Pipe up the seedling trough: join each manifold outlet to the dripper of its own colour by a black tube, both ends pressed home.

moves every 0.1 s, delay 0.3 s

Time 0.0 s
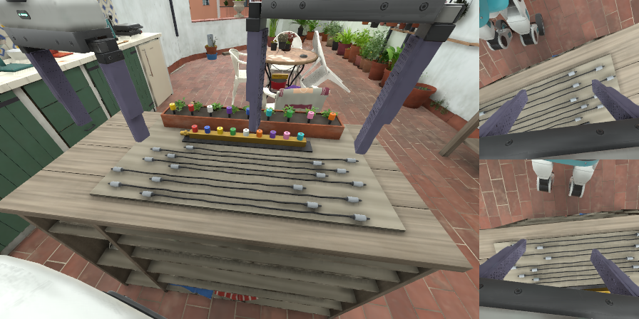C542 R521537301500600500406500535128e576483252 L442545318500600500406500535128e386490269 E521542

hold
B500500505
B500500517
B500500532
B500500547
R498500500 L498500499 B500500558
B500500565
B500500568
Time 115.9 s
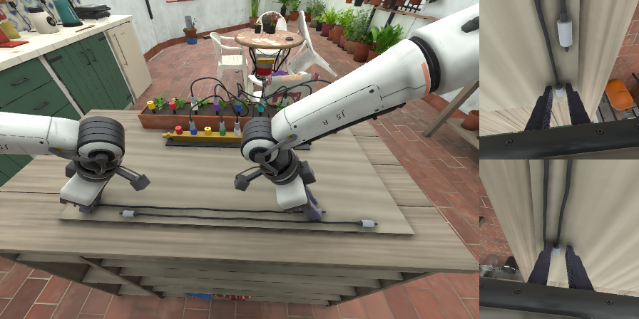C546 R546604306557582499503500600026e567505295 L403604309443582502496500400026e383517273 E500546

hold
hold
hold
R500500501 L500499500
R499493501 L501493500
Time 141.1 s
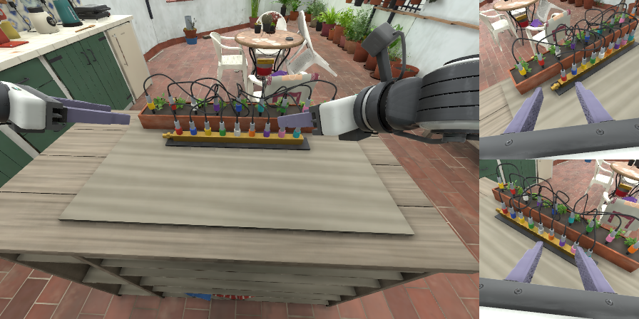C546 R531561342465557574591500542064e622508262 L424561345542557571586500449065e362535232 E500546

done
